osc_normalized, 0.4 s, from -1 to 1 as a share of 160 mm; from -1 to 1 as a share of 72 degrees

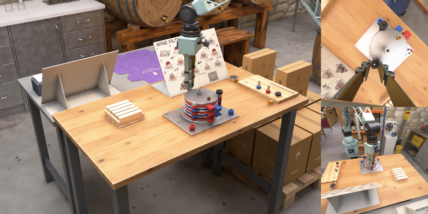R 831 321 128, 1 0 -100, -56 83 0, 31. Camera -433 1355 899, 72 -49 -48, -57 -82 -2

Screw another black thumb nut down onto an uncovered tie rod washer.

[0.002, 0.000, -0.001, 0.003, 0.002, -0.487, 0.78]
